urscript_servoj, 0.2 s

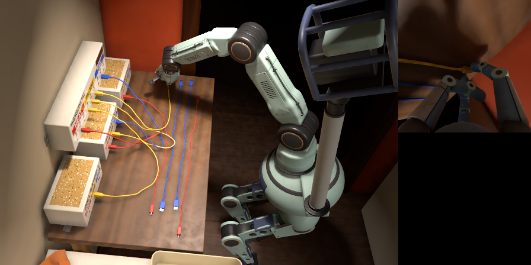R joints 27 24 97 -33 34 78, 467 -351 18, 11 -49 -86, 17 -85 50, 31, tips 0 28 103, 19 11 147, -18 10 147. Torso joints 148. Base. Camera 345 938 1129, -2 -67 -74, -100 -5 7
servoj([0.4685, 0.4167, 1.6856, -0.5836, 0.6016, 1.3638])
rq_move(200)
set_thumb([0.000, 0.028, 0.103])
set_index([0.019, 0.011, 0.147])
set_middle([-0.018, 0.010, 0.147])
set_torso([0.148])
set_base([0.000, 0.000, 0.0000])

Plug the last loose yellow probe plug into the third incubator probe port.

servoj([0.4683, 0.4246, 1.6894, -0.5931, 0.5907, 1.3750])
rq_move(201)
set_base([0.000, 0.000, 0.0001])
